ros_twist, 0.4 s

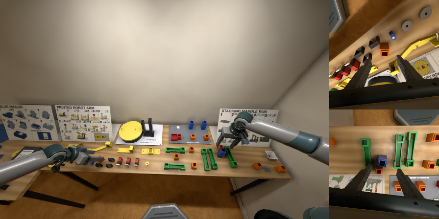R 478 -429 132, 1 0 -100, 25 97 0, 78. L 485 426 82, 36 -23 -91, 54 84 0, 77. Base. Camera 135 -6 813, 72 -5 -69, -6 -100 0

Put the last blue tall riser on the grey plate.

right_twist: {linear: {x: -0.004, y: -0.004, z: -0.004}, angular: {x: 0.00, y: 0.00, z: 0.00}}
right_gripper: {position: 0.078}
left_twist: {linear: {x: 0.001, y: 0.000, z: -0.001}, angular: {x: 0.00, y: 0.00, z: 0.00}}
left_gripper: {position: 0.077}
cmd_vel: {linear: {x: 0.000, y: 0.000}, angular: {z: 0.000}}
